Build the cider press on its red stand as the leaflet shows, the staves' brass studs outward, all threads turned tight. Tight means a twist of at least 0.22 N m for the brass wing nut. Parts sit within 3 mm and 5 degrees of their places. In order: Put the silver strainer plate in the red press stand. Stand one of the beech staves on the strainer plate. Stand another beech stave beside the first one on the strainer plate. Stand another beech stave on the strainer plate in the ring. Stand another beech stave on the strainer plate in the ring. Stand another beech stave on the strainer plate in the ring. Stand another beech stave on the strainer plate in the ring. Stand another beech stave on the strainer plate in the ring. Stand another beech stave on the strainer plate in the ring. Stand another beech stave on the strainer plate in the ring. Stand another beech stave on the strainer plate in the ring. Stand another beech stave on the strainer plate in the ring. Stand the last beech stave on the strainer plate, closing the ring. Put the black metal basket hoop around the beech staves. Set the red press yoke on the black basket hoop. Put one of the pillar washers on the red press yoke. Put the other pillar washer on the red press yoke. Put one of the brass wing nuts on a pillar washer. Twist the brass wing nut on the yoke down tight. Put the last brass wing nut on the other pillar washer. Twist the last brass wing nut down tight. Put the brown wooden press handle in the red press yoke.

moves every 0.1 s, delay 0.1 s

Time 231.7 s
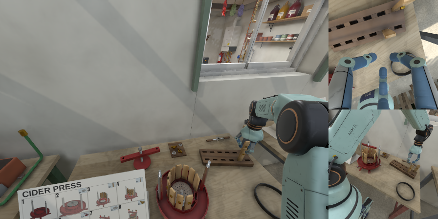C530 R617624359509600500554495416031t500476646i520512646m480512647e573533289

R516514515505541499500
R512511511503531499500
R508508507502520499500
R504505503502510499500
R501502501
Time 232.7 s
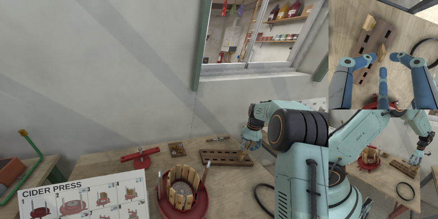C530 R623632366511599500497500400031t500476646i520512646m480512647e577540295

R499515500t500504500i496498500m504498500
R500509500
Rt500504500i496498500m504498500
R500500500t500504500i496497500m504498500
Rt500504500i496497500m504498500
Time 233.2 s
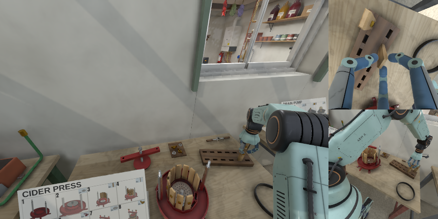C530 R623637366510600500498500400023t500480646i517510647m483509647e578541296

Rt500504500i496497500m504497500
Rt500504500i496498500m505497500
Rt500499500i495498500m501500500
Rt500503499i496498498m504497498
Rt500510495i490493493m511493493
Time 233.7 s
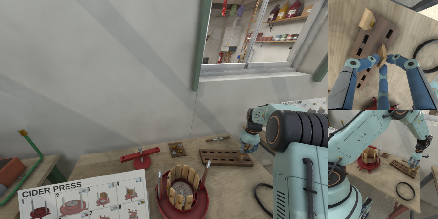C530 R623637366510599500498500400014t500483647i511507647m488508647e577541296

Rt500516492i485490489m517489489
Rt500517491i486489490m515489489
R500499500t500517491i489489492m511489492
R500492500i490489492m510489492
R500485499
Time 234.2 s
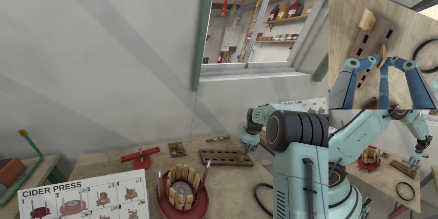C530 R623636366510600500498500400005t500485646i506506644m494506644e577540296

R499481498i490488492
R496481496500499500500i491488492m509488492
R488484489500497500500
R479488479499495500500
R469488470500493501500t500516492i486490490m514490490
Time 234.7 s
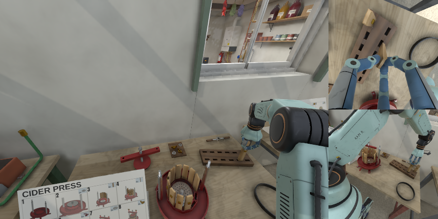C530 R619628362510599500501500400005t500485646i506505644m494505644e573533289

R463488464500491501500
R458487459500489501500
R457489459500488501500
R456490458500487501500
R458490457500487501500
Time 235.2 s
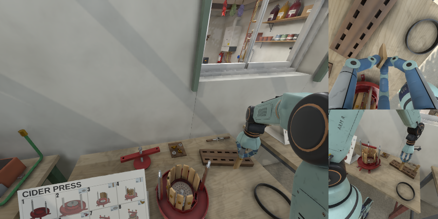C530 R599621342509600504520502402005t500485646i506506644m494506644e559517268

R458490456500487501500
R459489455500486501500
R459489456500486501500
R457489456499487501500
R454492461499487501500
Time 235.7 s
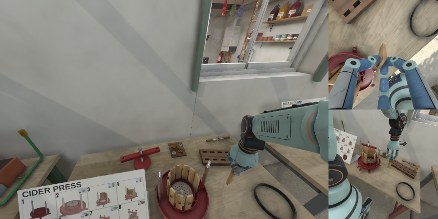C530 R576616318508599507544503410005t500485646i506506644m494506644e548510239

R450496467500488501500
R445501476500489501500
R443506484500490502500
R446509491500491502500
R453510495500493501500
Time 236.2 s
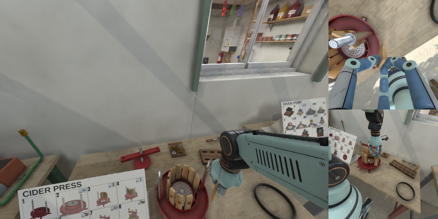C530 R548616304506599509562504421005t500485646i506506644m494506644e554510224

R466509498500496501500
R477507500500497502500
R488504500
hold
hold
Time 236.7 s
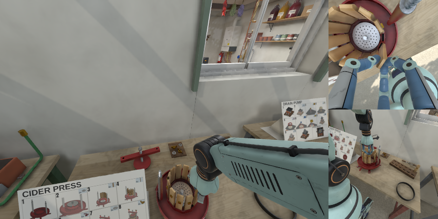C530 R535620303505599510566504425005t500485646i506506644m494506644e556510229

hold
R499501501
R497503500
R497504500501499500500
R498505500
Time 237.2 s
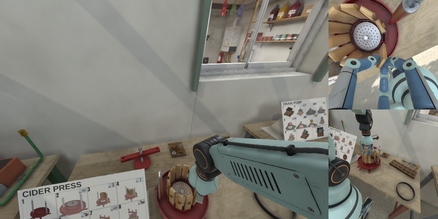C530 R535621303504599510567505425005t500485646i506506644m494506644e556510229

R499505500
R500505500
R500506500
R500506500
R500506500
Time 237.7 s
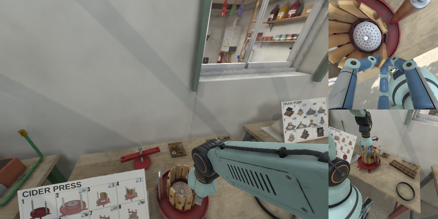C530 R534624303504599511567505426005t500485646i506506644m494506644e556510231

R500505500
R500505500
R500506500
R500506500
R499505500
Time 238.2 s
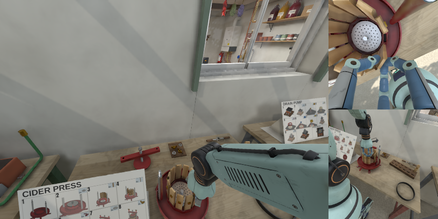C530 R534627303504599511567505426005t500485646i506506644m494506644e555510234

R499505500
R500506500
hold
R500500500
hold
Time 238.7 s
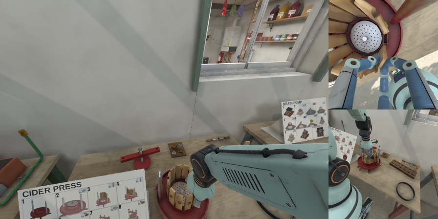C530 R534628303504599511567505426005t500485646i506506644m495506644e555510235

hold
R500500500
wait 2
Rt500511495i491493494m509493494
Rt500503498i497498498m503498498
Rt500499500i501501500m499501500
Rt500497500i503502500m497502500
Rt500495500i506503500m494503500
Rt500492500i509504501m491504501
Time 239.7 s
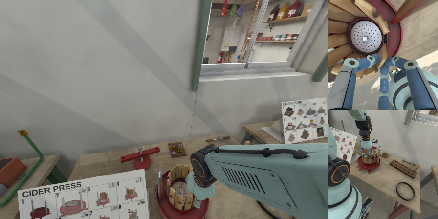C530 R534628303504599511567505426012t500481646i509508644m491508644e555510235

Rt500495500i509503502m491503502
Rt500498500i507502502m493502502
R500498500i505501501m495501501
R500492500i503501501
R502485500i503501501m497501501
